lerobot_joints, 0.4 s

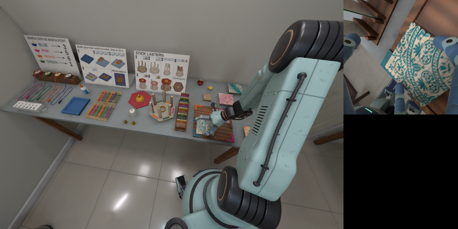R joints 37 34 129 66 43 15, 334 -93 60, 23 54 -81, -32 -74 -58, 117, tips 0 -73 146, 56 30 148, -56 30 148. Torso joints 287. Base. Camera 40 193 725, 53 -13 -84, -24 -97 0
{"j1.pos": 36.8, "j2.pos": 34.4, "j3.pos": 128.5, "j4.pos": 65.6, "j5.pos": 43.5, "j6.pos": 15.0, "grip.pos": 82, "thumb_x.pos": 0.0, "thumb_y.pos": -73.3, "thumb_z.pos": 146.5, "index_x.pos": 55.6, "index_y.pos": 29.8, "index_z.pos": 148.2, "middle_x.pos": -55.8, "middle_y.pos": 29.8, "middle_z.pos": 148.5, "t1.pos": 287.1, "forward.pos": 0.0, "left.pos": 0.0, "turn_left.pos": 0.0}

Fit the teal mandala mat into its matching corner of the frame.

{"j1.pos": 36.8, "j2.pos": 35.2, "j3.pos": 128.3, "j4.pos": 66.4, "j5.pos": 43.8, "j6.pos": 14.2, "grip.pos": 72, "thumb_x.pos": 0.0, "thumb_y.pos": -73.4, "thumb_z.pos": 146.5, "index_x.pos": 42.8, "index_y.pos": 26.9, "index_z.pos": 148.9, "middle_x.pos": -43.1, "middle_y.pos": 27.8, "middle_z.pos": 149.4, "t1.pos": 287.1, "forward.pos": 0.0, "left.pos": 0.1, "turn_left.pos": 0.0}
